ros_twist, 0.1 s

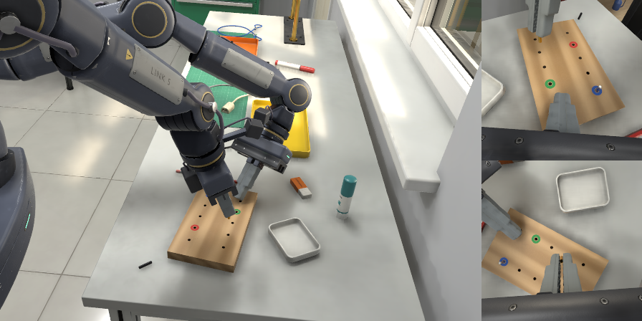R 519 59 78, 31 8 -95, 24 -97 0, 4. L 552 150 33, -48 -54 -69, -74 67 0, 0. Camera 457 -508 596, 11 80 -59, 99 -10 5

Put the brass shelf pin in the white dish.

right_twist: {linear: {x: 0.238, y: -0.047, z: -0.012}, angular: {x: 0.06, y: -0.23, z: 0.26}}
right_gripper: {position: 0.000}
left_twist: {linear: {x: 0.003, y: -0.001, z: -0.002}, angular: {x: 0.00, y: 0.00, z: 0.00}}
left_gripper: {position: 0.000}
